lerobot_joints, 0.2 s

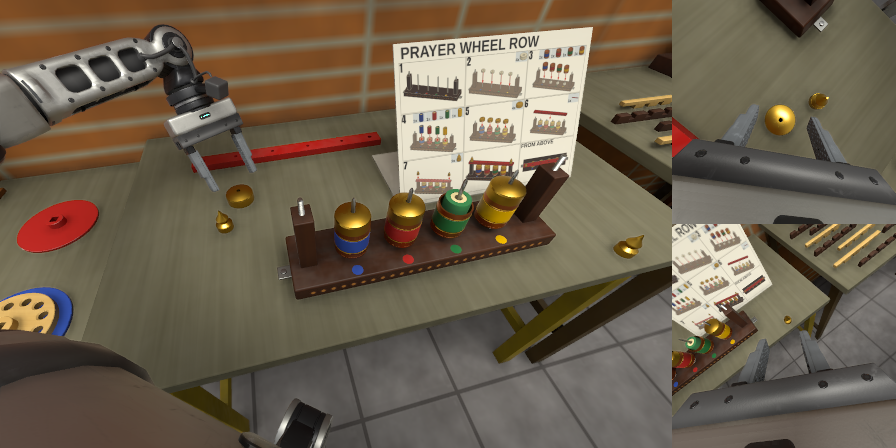R joints 91 93 -64 130 -95 71 32, 414 -339 1017, 70 10 -71, 15 -99 0, 43. L joints 72 65 -74 74 -68 97 -104, 433 367 821, -21 -46 -87, -91 41 0, 68. Torso joints 297. Base. Head 22 49. Camera 112 30 1167, 61 25 -75, 38 -93 0
{"right_j1.pos": 91.2, "right_j2.pos": 93.0, "right_j3.pos": -64.3, "right_j4.pos": 130.4, "right_j5.pos": -95.2, "right_j6.pos": 71.4, "right_j7.pos": 31.7, "right_grip.pos": 40, "left_j1.pos": 72.4, "left_j2.pos": 65.0, "left_j3.pos": -73.6, "left_j4.pos": 74.2, "left_j5.pos": -68.2, "left_j6.pos": 96.5, "left_j7.pos": -104.4, "left_grip.pos": 62, "t1.pos": 297.0, "forward.pos": 0.0, "left.pos": 0.0, "turn_left.pos": 0.0, "pan.pos": 22.2, "tilt.pos": 48.7}

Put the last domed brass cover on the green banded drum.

{"right_j1.pos": 91.2, "right_j2.pos": 93.1, "right_j3.pos": -64.4, "right_j4.pos": 130.4, "right_j5.pos": -95.3, "right_j6.pos": 71.3, "right_j7.pos": 31.8, "right_grip.pos": 40, "left_j1.pos": 72.6, "left_j2.pos": 64.7, "left_j3.pos": -75.7, "left_j4.pos": 73.5, "left_j5.pos": -67.8, "left_j6.pos": 94.9, "left_j7.pos": -105.5, "left_grip.pos": 62, "t1.pos": 297.4, "forward.pos": 0.0, "left.pos": 0.0, "turn_left.pos": 0.0, "pan.pos": 22.3, "tilt.pos": 48.7}
